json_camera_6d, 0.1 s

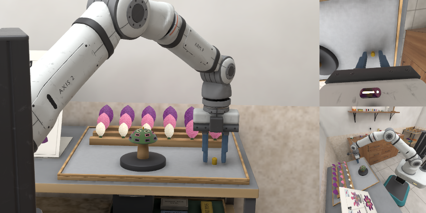R 138 127 1341, -1 97 24, 100 2 -6, 34. Camera 464, 1 -97 -23
{"arm": {"position": [0.138, 0.127, 1.341], "rotation": [0.061, -0.236, 0.970, 0.998, 0.024, -0.057], "gripper": 0.034}}

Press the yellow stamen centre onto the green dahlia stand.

{"arm": {"position": [0.138, 0.128, 1.341], "rotation": [0.061, -0.236, 0.970, 0.998, 0.024, -0.057], "gripper": 0.000}}
